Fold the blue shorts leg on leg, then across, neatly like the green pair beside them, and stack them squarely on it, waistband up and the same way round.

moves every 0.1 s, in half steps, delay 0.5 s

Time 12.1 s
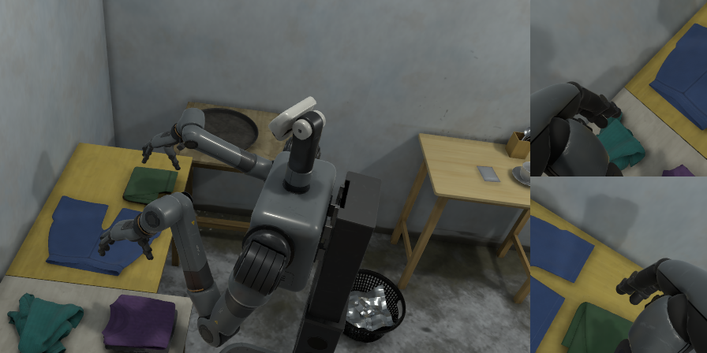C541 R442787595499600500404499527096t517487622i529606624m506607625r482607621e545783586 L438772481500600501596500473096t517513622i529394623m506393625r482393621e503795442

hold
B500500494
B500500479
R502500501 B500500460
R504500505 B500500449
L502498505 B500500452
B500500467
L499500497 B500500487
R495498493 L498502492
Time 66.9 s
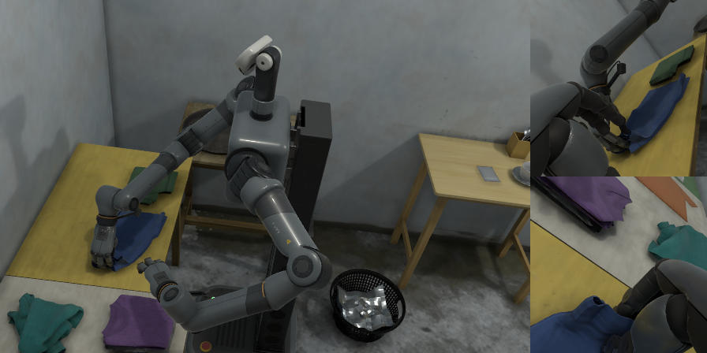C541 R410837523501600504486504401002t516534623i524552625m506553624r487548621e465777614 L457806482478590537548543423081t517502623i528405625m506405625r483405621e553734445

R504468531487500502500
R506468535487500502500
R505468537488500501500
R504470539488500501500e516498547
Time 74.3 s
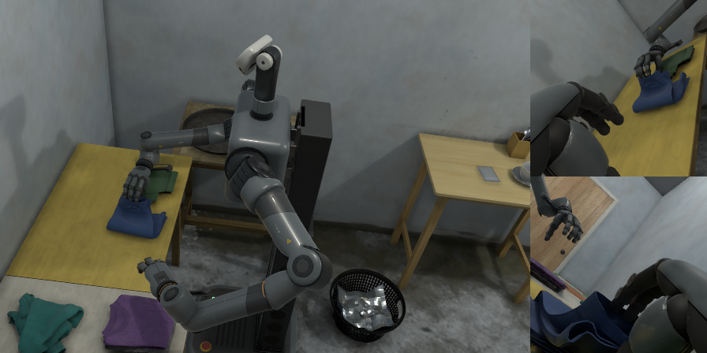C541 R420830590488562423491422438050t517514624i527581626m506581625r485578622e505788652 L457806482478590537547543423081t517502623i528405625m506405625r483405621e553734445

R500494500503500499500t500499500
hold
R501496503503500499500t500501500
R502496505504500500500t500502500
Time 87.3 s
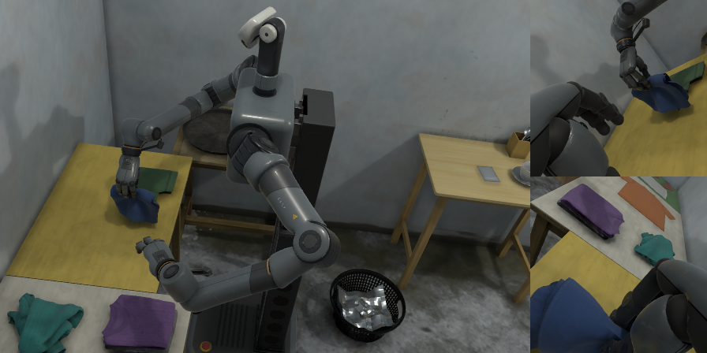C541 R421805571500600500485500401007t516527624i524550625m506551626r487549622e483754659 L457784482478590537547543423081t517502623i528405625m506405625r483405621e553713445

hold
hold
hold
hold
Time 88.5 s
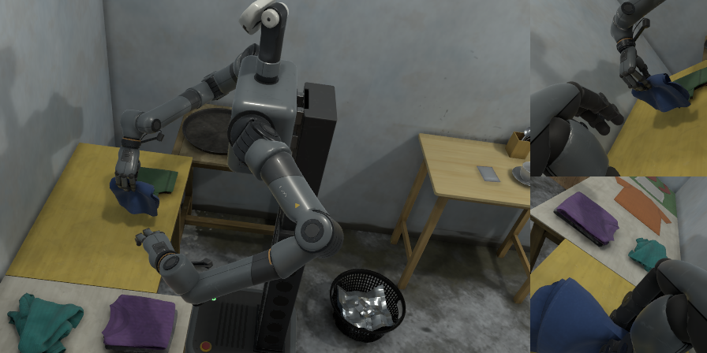C541 R421797571500600500485500401007t516527624i524550625m506551626r487549622e483745659 L457776482478590537547543423081t517502623i528405625m506405625r483405621e553704445

hold
hold
hold
hold
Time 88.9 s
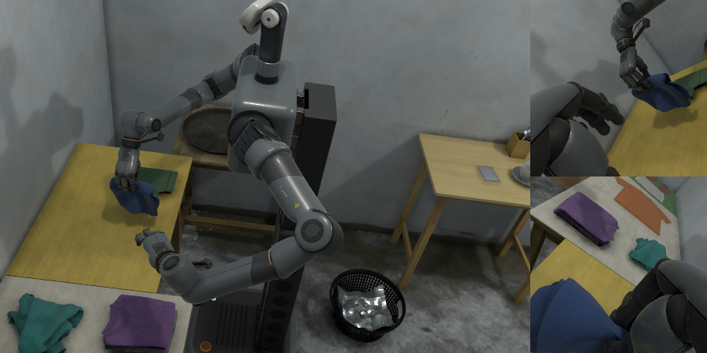C541 R421797571500600500485500401007t516527624i524550625m506551626r487549622e483745659 L457776482478590537547543423081t517502623i528405625m506405625r483405621e553704445

hold
hold
hold
hold
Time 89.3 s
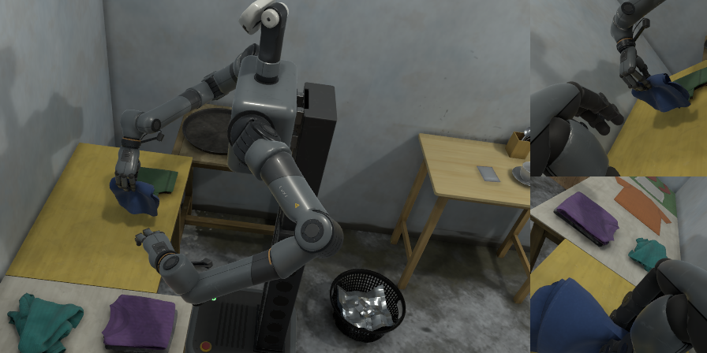C541 R421797571500600500485500401007t516527624i524550625m506551626r487549622e483745659 L457776482478590537547543423081t517502623i528405625m506405625r483405621e553704445

hold
R502498505500504500500
R502498513500506500500
R505500516500508500500
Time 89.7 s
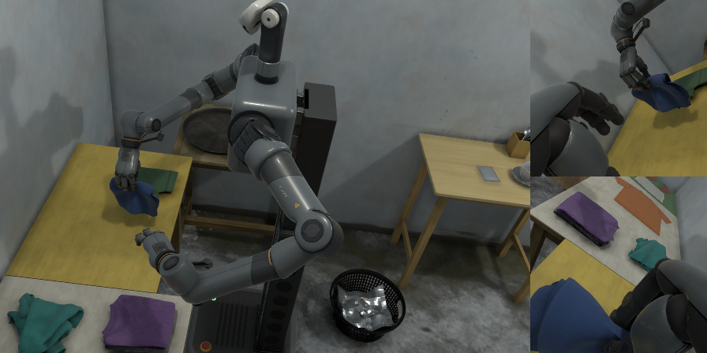C541 R421797571500600500485500401007t516527624i524550625m506551626r487549622e483745659 L457776482478590537547543423081t517502623i528405625m506405625r483405621e553704445

R504500518500512500500
R506498519502514501500
R508498523502514501500
R507498524500514500500
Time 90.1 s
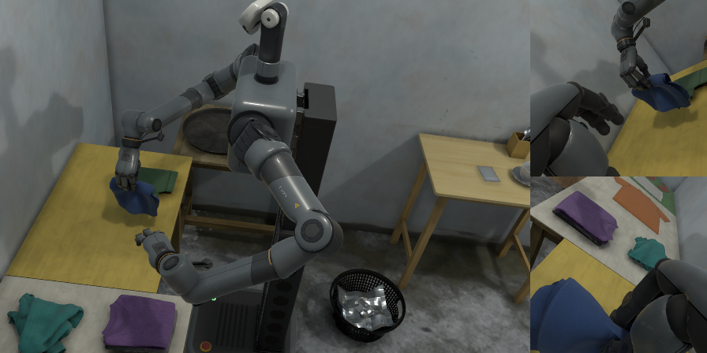C541 R421797571500600500484500401007t516527624i524550625m506551626r487549622e484745659 L456776482478590537548543423081t517502623i528405625m506405625r483405621e553704445

R508500527501516498500
R510498528503518499500
R512500529503520499500
R513500530503520499500
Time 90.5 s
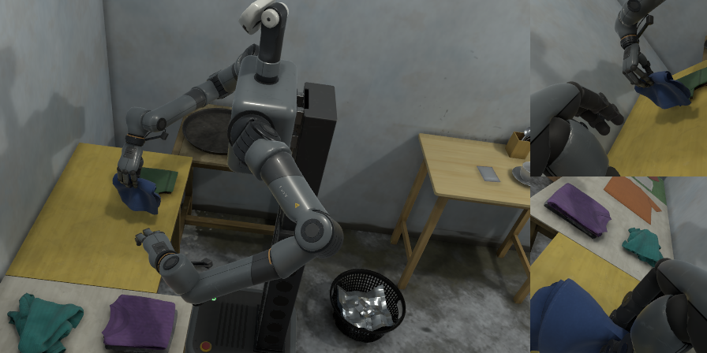C541 R422797575500600501475501403007t516527624i524550625m506551626r487549622e488745662 L456776482478590537547543423081t517502623i528405625m506405625r483405621e553704445

R514498533501522498500
R516498534500522500500
R516500534502522501500
R515500535503524499500
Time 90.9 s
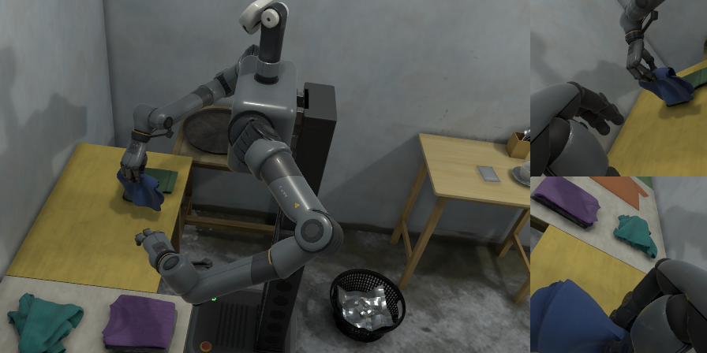C541 R424796581501600502463502407007t515527624i524550625m506551626r487549622e494744665 L456776482478590537547543423081t517502623i528405625m506405625r483405621e553704445

R518500535503524499500
R518500535503524499500
R520500534503526499500
R520498534501528498500t506533488
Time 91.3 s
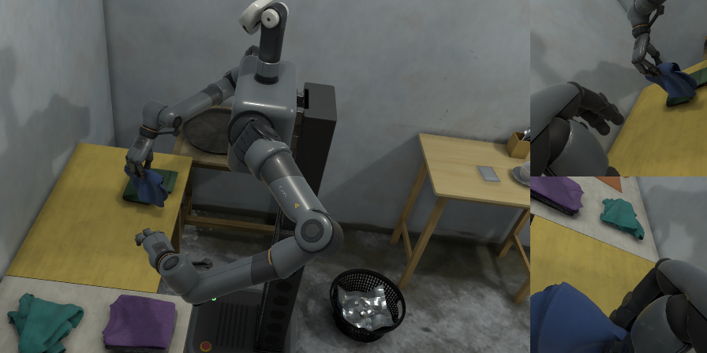C541 R428796589501600502448502415007t514527624i524550625m506551626r487549622e502744669 L456776482478590537547543423081t517502623i528405625m506405625r483405621e553704445

R520500534502528496500
R519500533503530495500
R520502531503532495500
R521502529503532495500
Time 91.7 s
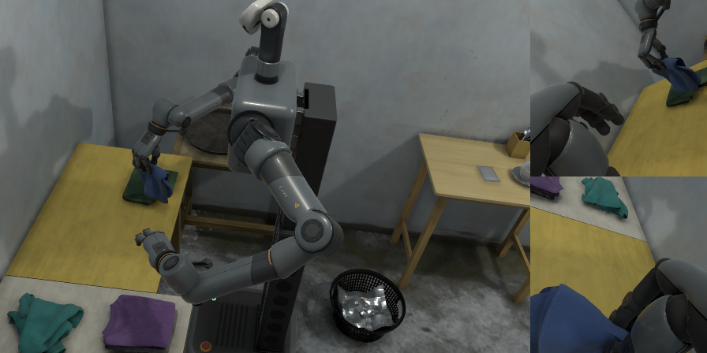C541 R431797596503600503433504426006t513527624i524549625m506551626r487549622e512743672 L456776482478590537547543423081t517502623i528405625m506405625r483405621e553704445

R522502530503532495500
R523502528502530496500
R522504527504528497500
R521504525503528495500
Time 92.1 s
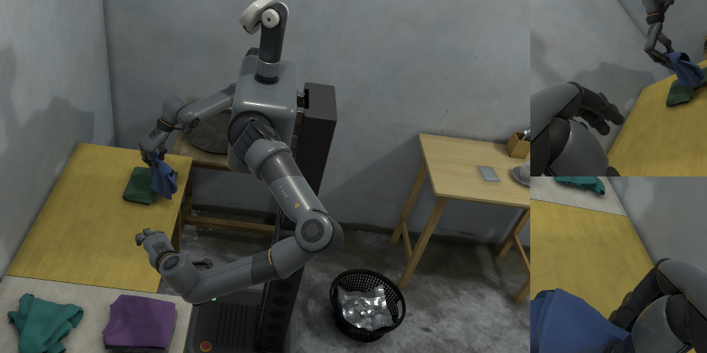C541 R436796604506600503418507443006t512527624i524549624m506551626r487549622e522743672 L457776482478590537547543423081t517502623i528405625m506405625r483405621e553704445

R522504523503528495500
R521504520502524496500
R519504519502522496500
R517504518502522496500
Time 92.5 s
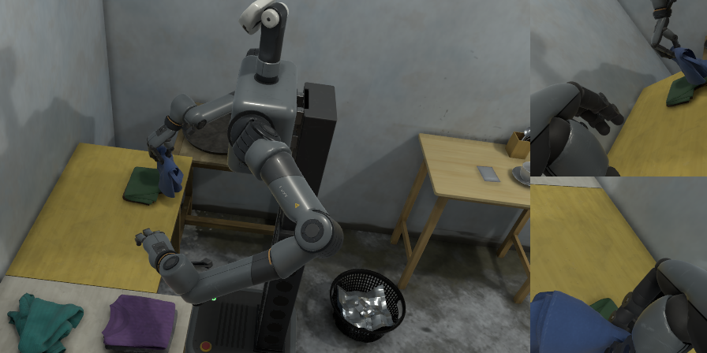C541 R441797610510599502407510464006t511527624i524548624m506551626r487549622e531744670 L457776482478590537547543423081t517502623i528405625m506405625r483405621e553704445

R517504518502520496500
R515502515502518496500
R514502512502516496500
R512502511501512498500
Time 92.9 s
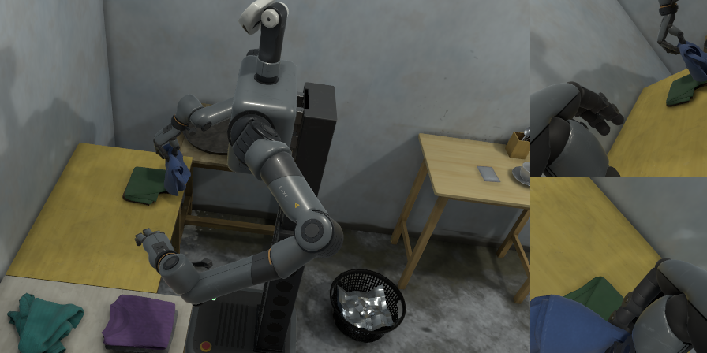C541 R446798615514599501402514483005t511527624i524548624m506551626r487549622e538745668 L456776482478590537547543423081t517502623i528405625m506405625r483405621e553704445

R511502508501510498500
hold
hold
hold
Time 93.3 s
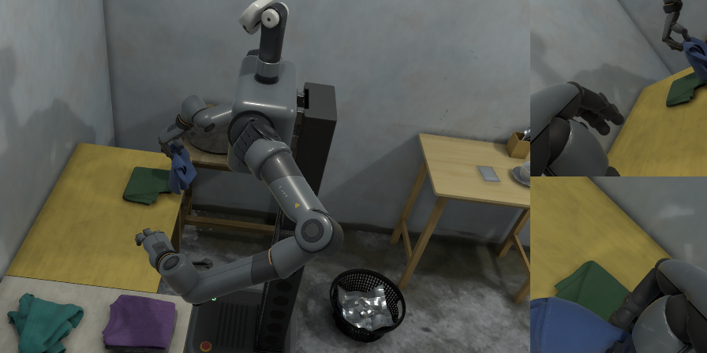C541 R449799619516599500401516498005t510527624i523547624m506551626r487549622e543745665 L457776482478590537547543423081t517502623i528405625m506405625r483405621e553704445

R499500502
hold
R500500500500502500500
hold
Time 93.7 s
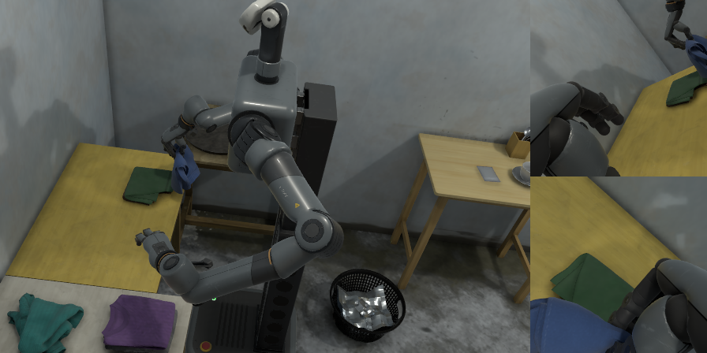C541 R451799620517599499402517504005t510528624i523547624m506551626r487549622e546745664 L457776482478590537547543423081t517502623i528405625m506405625r483405621e553704445

hold
hold
hold
hold
hold
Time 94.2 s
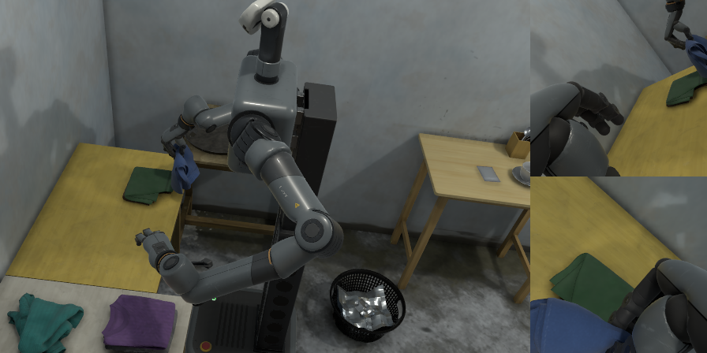C541 R451800620517599499402517504005t510528624i523547624m506551626r487549622e546745664 L457776482478590537547543423081t517502623i528405625m506405625r483405621e553704445

hold
hold
hold
R500504500499502497500
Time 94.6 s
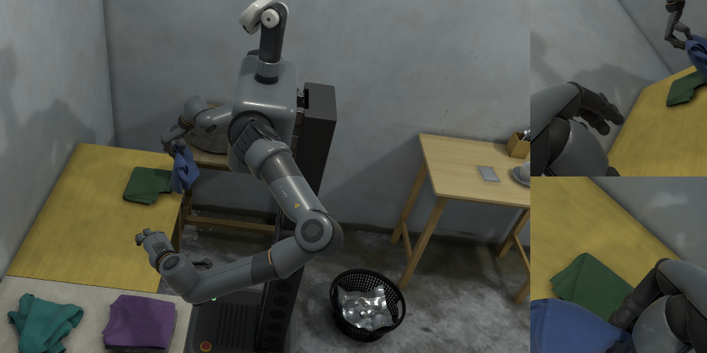C541 R451800620517599499402517504005t510528624i523547624m506551626r487549622e546745664 L457776482478590537547543423081t517502623i528405625m506405625r483405621e553704445

R498510499500504496500
R498514499500504496500
R496516498500504496500
R496518498499506493500
R495516497499508493500
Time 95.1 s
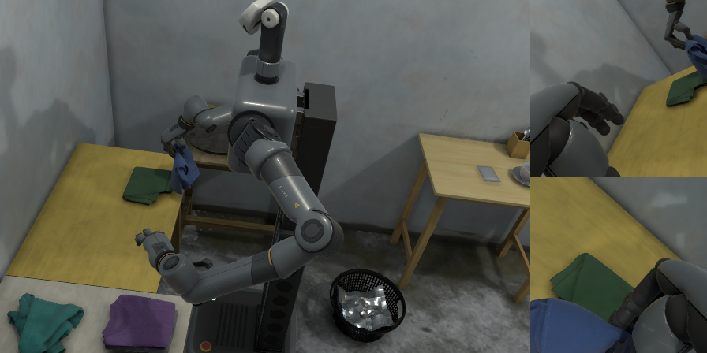C541 R451800620517599499402517504005t510528624i523547624m506551626r487549622e546745664 L457776482478590537547543423081t517502623i528405625m506405625r483405621e553704445

R494518499499510493500
R492518498499510490500
R489516499500508491500
R487512500499506493500
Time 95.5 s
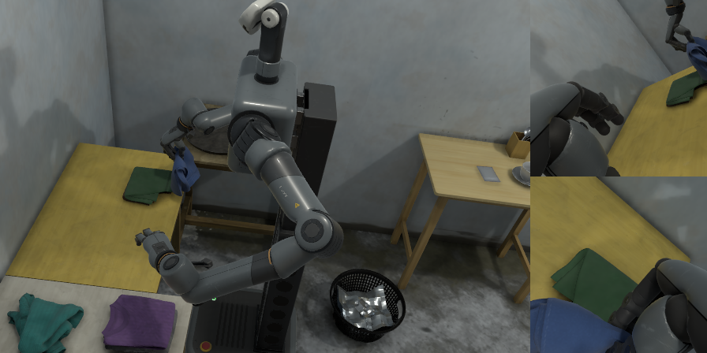C541 R451802620520598499402520507005t510528624i523547624m506551626r487549622e544747662 L457776482478590537547543423081t517502623i528405625m506405625r483405621e553704445

R482510499
R477508501499502497500
R472508501499502497500
R468508501499502497500
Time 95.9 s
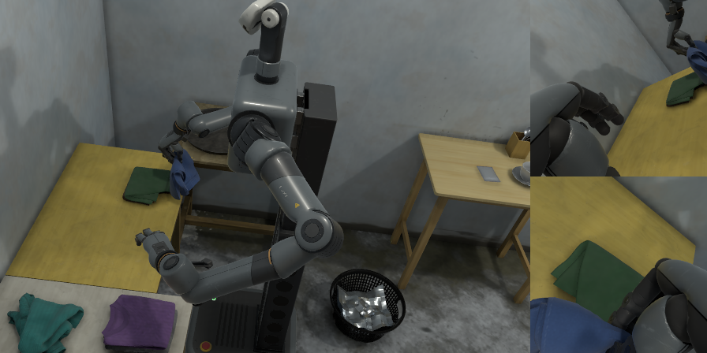C541 R450807619527596496405527513005t510528624i523547624m506551626r487549622e541750660 L457776482478590537547543423081t517502623i528405625m506405625r483405621e553704445

R468510501
R471512503
R474514502
R474514502501500503500
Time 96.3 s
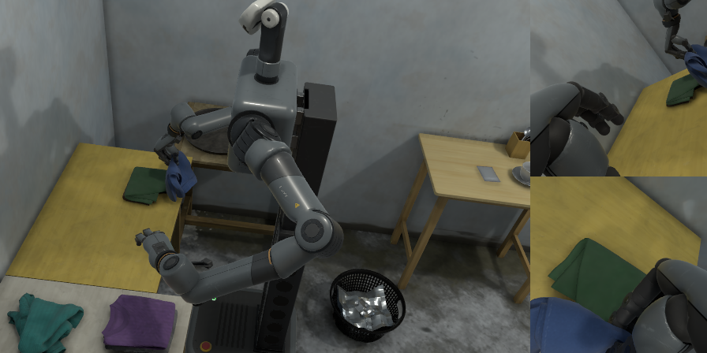C541 R446809619530595495406530516005t510528624i523547624m506551626r487549622e536753659 L457776482478590537547543423081t517502623i528405625m506405625r483405621e553704445

R474516502
R475518500501500503500
R477518501501500503500
R477516501501500503500
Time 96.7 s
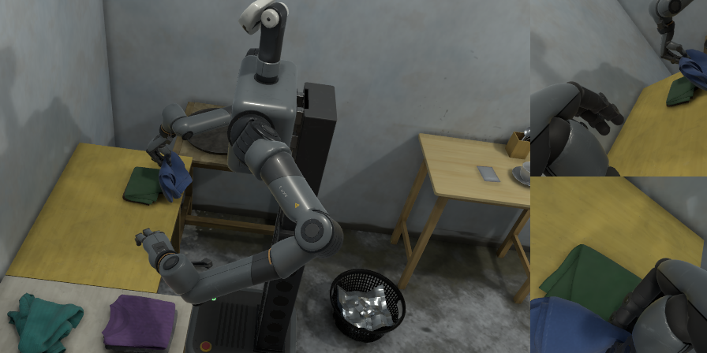C541 R439812620531595494407532517005t510528624i523547624m506551626r487549622e529755657 L456776482478590537548543423081t517502623i528405625m506405625r483405621e553704445

R479516500500500504500
R481516501502500505500
R483518502502502505500
R481516501502502505500
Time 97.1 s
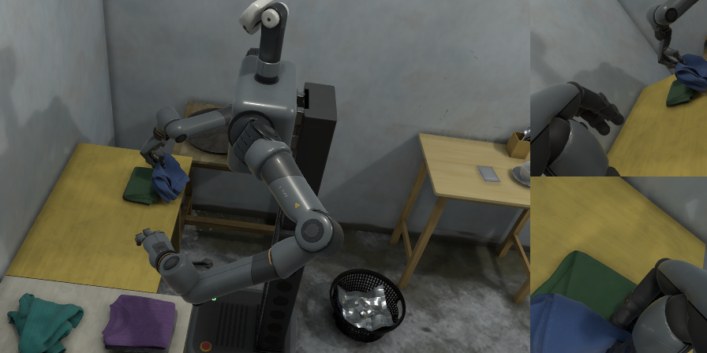C541 R433815620530595495406530517005t510528624i523547624m506551626r487549622e525757656 L457776482478590537547543423081t517502623i528405625m506405625r483405621e553704445

R482514499500500504500
R484514500500500504500
R486514501502500505500
R488514501502500505500
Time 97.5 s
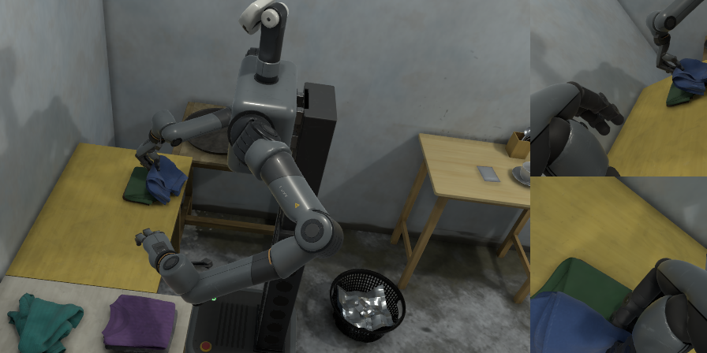C541 R429819620527596495405528517005t510528624i523547624m506551626r487549622e522758655 L457776482478590537547543423081t517502623i528405625m506405625r483405621e553704445

R490512501500500504500m500488494
R491510500
R491508500501500503500
R493506501
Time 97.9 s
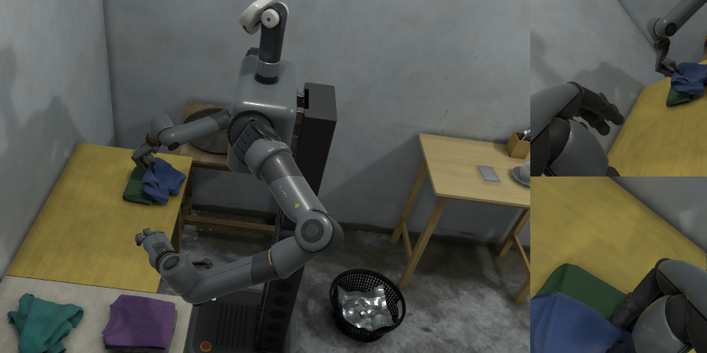C541 R425822620524597495405525517005t510528624i523547624m506551626r487549622e520759653 L457776482478590537547543423081t517502623i528405625m506405625r483405621e553704445

hold
hold
R500500500
hold
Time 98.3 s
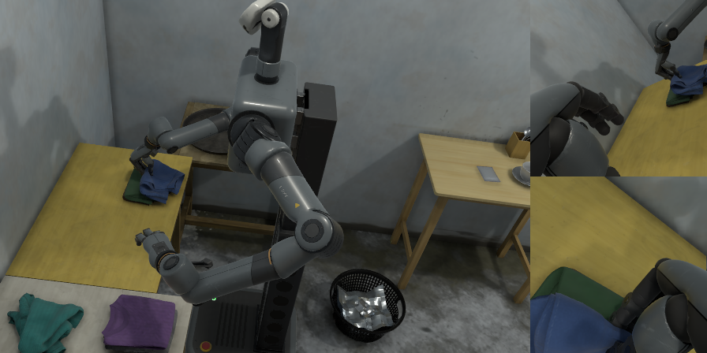C541 R422825621521598496404522518005t510528624i523547624m506551626r487549622e519760652 L457776482478590537547543423081t517502623i528405625m506405625r483405621e553704445

hold
R496500500
R493502501500498500500
R490502501
R490502501499496502500
R487502500501496503500
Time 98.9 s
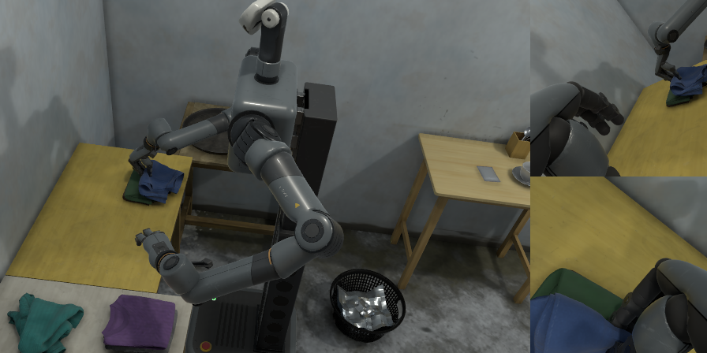C541 R421826621520598496404521518005t510528624i523547624m506551627r487549622e518760651 L457776482478590537547543423081t517502623i528405625m506405625r483405621e553704445

R487504500501496503500
R485506499499494502500
R484508500500494500500
R486508501501496503500
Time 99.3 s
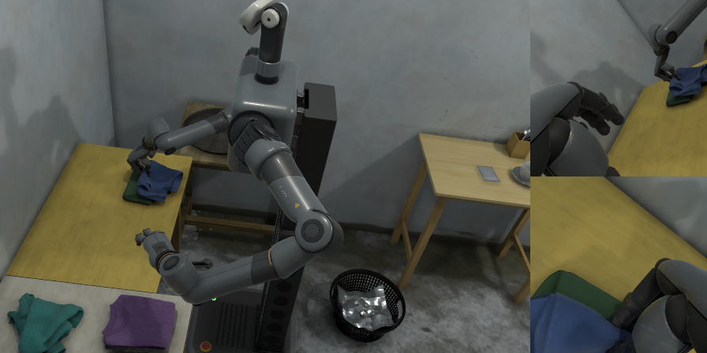C541 R420827621521598497404521517005t510528624i523547624m506551627r487549622e517760651 L457776482478590537547543423081t517502623i528405625m506405625r483405621e553704445

R487506500501496503500
R488508501501496503500
R489510499500496504500
R491510500
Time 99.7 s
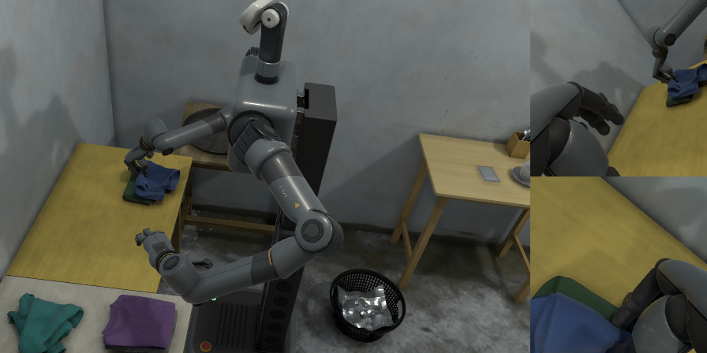C541 R416828621519598497403519512005t510528624i523547624m506551627r487549622e515760651 L457776482478590537547543423081t517502623i528405625m506405625r483405621e553704445

R491508500501498503500
R492508498
R494506499499498502500
R497504501
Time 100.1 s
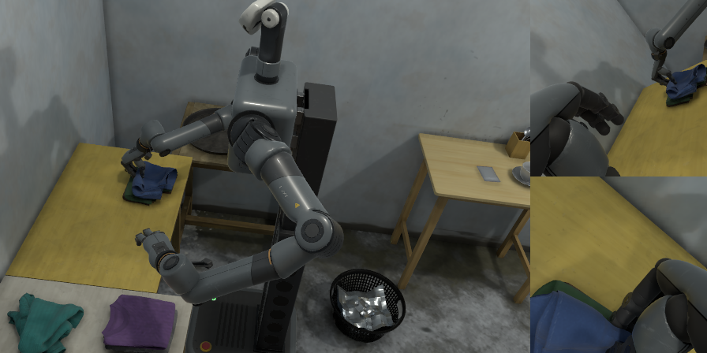C541 R413830621517598499402517509005t510528624i523547624m506551627r487549622e512760651 L457776482478590537547543423081t517502623i528405625m506405625r483405621e553704445

hold
hold
hold
Rt509529491i499490495m500492495r500502500
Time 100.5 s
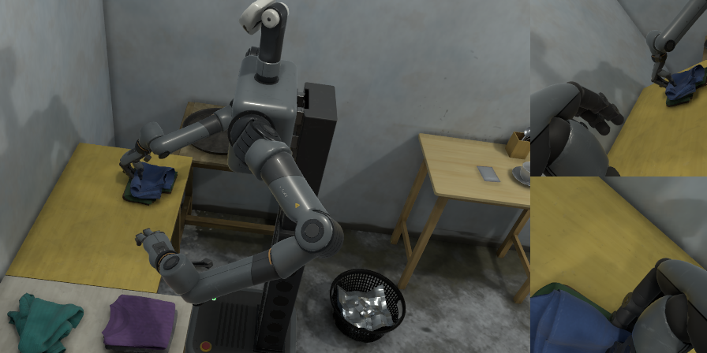C541 R412832621516599499402516508005t510528624i523547624m506551627r487549622e511760650 L457776482478590537547543423081t517502623i528405625m506405625r483405621e553704445

R497500501501500503500t507509498i501512503m500510500r499511501
R496500500t506486501i503533503m500530501r497529501
Rt505476500i503533501m500532500r497530500
R496500500499500502500t503473499i502525497m500522497r498521498
Ri501513497m500511497r499510498
R497500501501500503500t500495499r499507499
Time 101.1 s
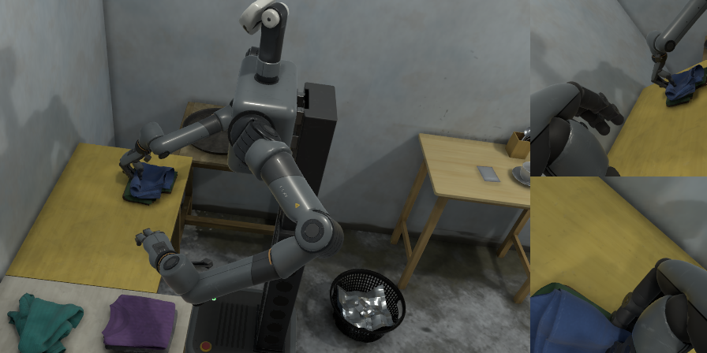C541 R412832621516599499402516507005t510528624i524548624m506551627r487550622e511760650 L457776482478590537547543423081t517502623i528405625m506405625r483405621e553704445

R496500500t499501500i500502500
R496500500
R495500502501500503500
Rt500501500
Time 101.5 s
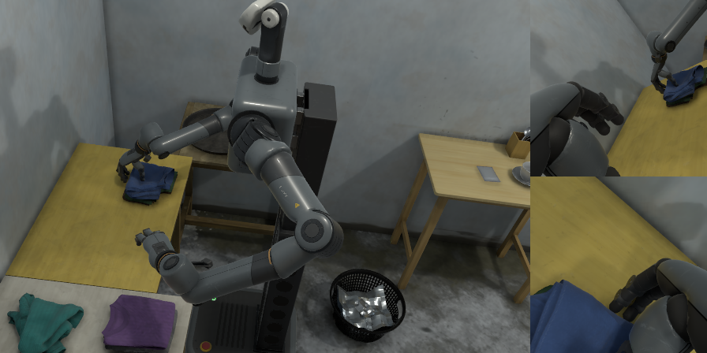C541 R411832621514599499401514507057t517509624i527582626m506583626r484581622e511760650 L457776482478590537547543423081t517502623i528405625m506405625r483405621e553704445

R497500501499500502500
R496500500499500502500
R495500502501500503500
R496500500501500503500
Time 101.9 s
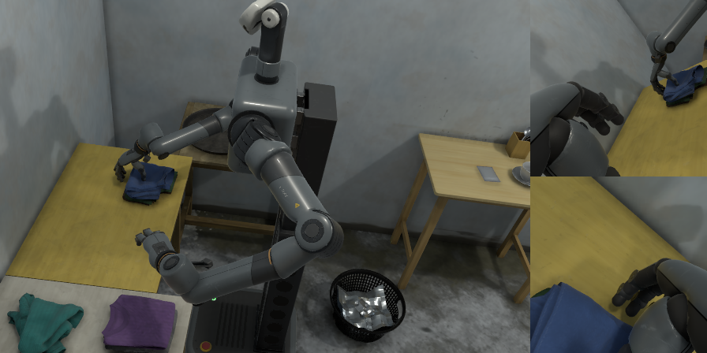C541 R410832621513599499401513507067t517505623i527588625m506588625r484587621e510760650 L457776482478590537547543423081t517502623i528405625m506405625r483405621e553704445

R496500500
R496500500501500503500
R496500500500500504500
R496500500
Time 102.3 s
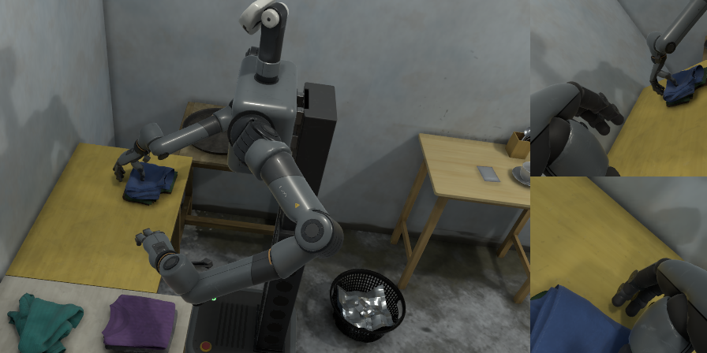C541 R409832621511599499401511508066t517505623i527587625m506588625r484588621e510760650 L457776482478590537547543423081t517502623i528405625m506405625r483405621e553704445

R495500502499500502500
R495500502
R496500500501500503500
Rt500501501
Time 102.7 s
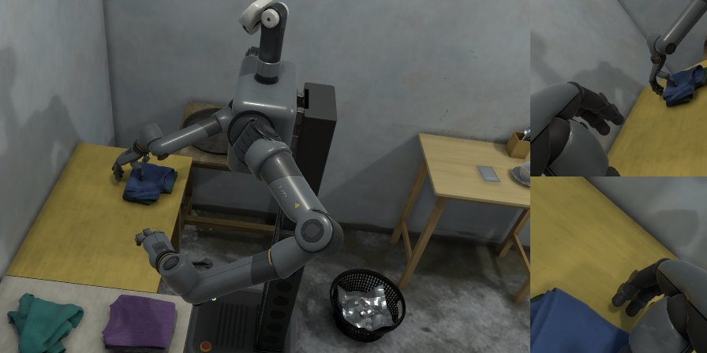C541 R408832621510600500401510508066t517505623i527587625m506588625r484588621e510760649 L457776482478590537547543423081t517502623i528405625m506405625r483405621e553704445

hold
hold
Rt500502500
hold
